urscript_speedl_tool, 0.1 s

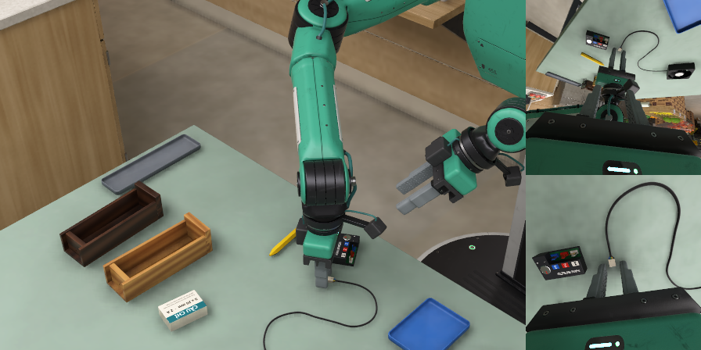R 66 1019 1003, 1 100 0, -27 1 -96, 22. L 196 840 997, -70 71 9, -13 0 -99, 40. Camera 1032, -2 62 78, 100 4 0

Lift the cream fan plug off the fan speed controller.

speedl(in_tool([0.005, -0.001, 0.000, 0.00, 0.00, 0.00]), a=5) # right
rq_move(255) # right
speedl(in_tool([0.000, 0.000, 0.000, 0.00, 0.00, 0.00]), a=5) # left
rq_move(162) # left
